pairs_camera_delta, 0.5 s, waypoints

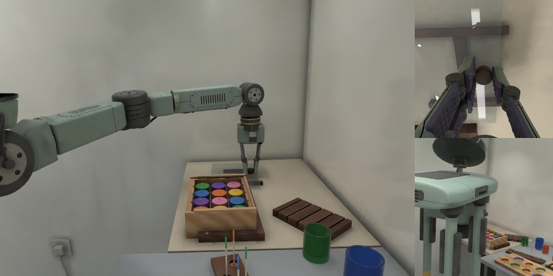R 144 99 954, 4 97 26, 100 -3 -6, 21. Base. Camera 386, -4 -96 -26

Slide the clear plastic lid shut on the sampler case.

position x=-8 y=-73 z=-24 rotation rx=+0.0 ry=-2.8 rz=-0.4 grip=-20 | base forward=+0 left=+0 turn_left=+0.0
